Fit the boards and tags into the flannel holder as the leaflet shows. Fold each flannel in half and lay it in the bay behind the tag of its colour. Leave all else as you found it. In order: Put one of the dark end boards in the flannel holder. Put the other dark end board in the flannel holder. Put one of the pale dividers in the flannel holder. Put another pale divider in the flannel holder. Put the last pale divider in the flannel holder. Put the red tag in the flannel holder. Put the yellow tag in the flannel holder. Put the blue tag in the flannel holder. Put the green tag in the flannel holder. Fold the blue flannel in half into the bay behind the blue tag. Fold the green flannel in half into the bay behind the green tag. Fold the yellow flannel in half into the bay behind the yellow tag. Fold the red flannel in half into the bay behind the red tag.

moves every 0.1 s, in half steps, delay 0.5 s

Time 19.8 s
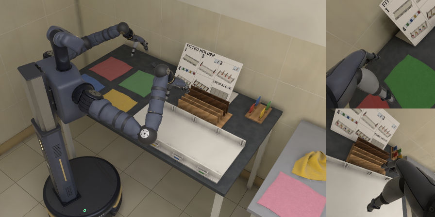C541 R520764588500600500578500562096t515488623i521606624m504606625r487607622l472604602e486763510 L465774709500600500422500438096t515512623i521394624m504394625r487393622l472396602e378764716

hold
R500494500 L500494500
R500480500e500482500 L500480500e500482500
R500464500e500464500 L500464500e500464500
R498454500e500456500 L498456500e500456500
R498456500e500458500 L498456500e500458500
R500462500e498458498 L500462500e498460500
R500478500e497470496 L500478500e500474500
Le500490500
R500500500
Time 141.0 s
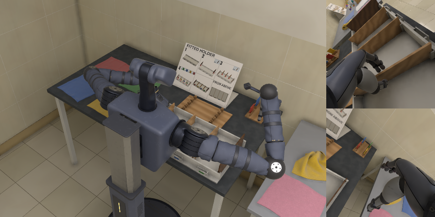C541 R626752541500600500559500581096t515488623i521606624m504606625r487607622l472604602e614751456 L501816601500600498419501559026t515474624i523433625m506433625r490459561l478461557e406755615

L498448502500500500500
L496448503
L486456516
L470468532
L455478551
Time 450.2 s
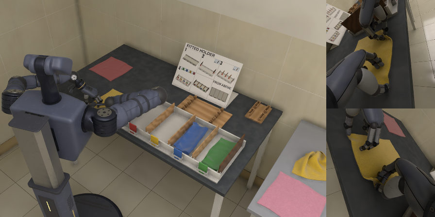C541 R427830619499600507493493600001t516540622i523556624m506556623r490543556l478541551e497749564 L395830638503600500401502514048t515485624i524422625m507422625r490460566l479461560e303768607

L508510499t501485497i500505499m500505499r500500497l500500498
L508510499t501488497i500506499m500505499r500500497l500500498
L504508499498500498500t501493499i500505500m500504500l500500498
L502508500m500503500r500499497l500499498
L502508500i500503500m500503500
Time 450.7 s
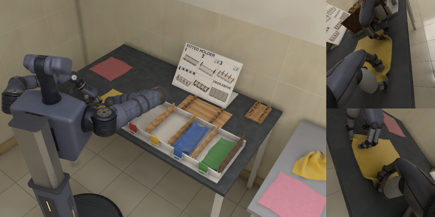C541 R427831619500600507493493600001t516540622i523556624m506556623r490543556l478541551e497749564 L396830639503600500401503514023t515471623i523433624m506432623r490460562l479461555e304768607

L504508500i500503500m500503500l500499499
L504508500t500500501m500502501r499499499l500499499
L502508500500500500500t500499501
L502508500t500495499i500503500m500503500r500498499l500499499
L504508500498500498500t500494498i500503500m500503500
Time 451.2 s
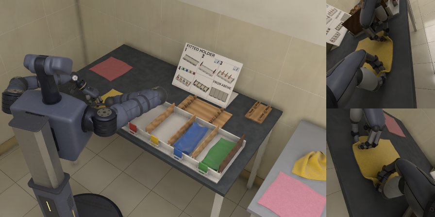C541 R427831619499600507493493600001t516540622i523556624m506556623r490543556l478541551e497749564 L397831638505600500401505514005t516459620i523439623m506439622r490459557l479460552e304769607

L506508499t500493497i500504499m500504499
Lt500492497i500504499
L506508501500502498500t501491497m500503499
L506508499t501490497i499504499m500503499
L506508499i499504499m500503499
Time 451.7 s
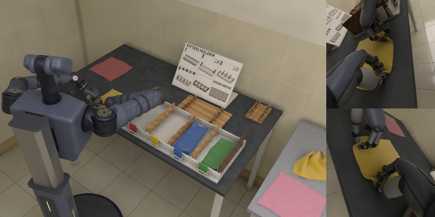C541 R427830619500600507493493600001t516540622i523556624m506556623r490543556l478541551e497749564 L398831638505600500401505514002t516459622i523442623m506442623r490458556l478458551e305769607

L506508499498500500500t501489496i499505499
L508508499m500503499
hold
Lt501488496m500503499
Li500505498
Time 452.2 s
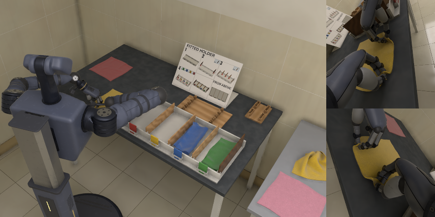C541 R427830619500600507493493600001t516540622i523555624m506556623r490543556l478541551e497749564 L399831638507600500401507514000t516460622i523444624m506445622r490457556l478458551e305770607

hold
Lt501487496m500503499
hold
Li499506498
Lm499504498
Lt501487495
hold
Lt501486495
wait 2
R503506506 L504508500i498507498m500504499
R503500506 L504504500
